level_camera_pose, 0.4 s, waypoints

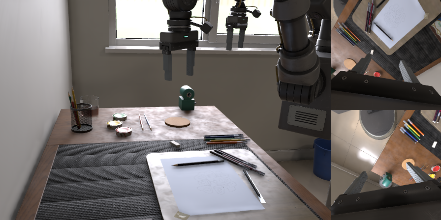R 293 138 1328, 0 100 0, -57 0 -82, 110. L 47 178 903, 5 100 2, -73 5 -69, 79. Camera 469, 1 31 95, 100 -4 0
R573534582500600500443500418110 L512544476505600502427505431079

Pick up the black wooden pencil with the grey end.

R573535582 L517559473517598506404518479030
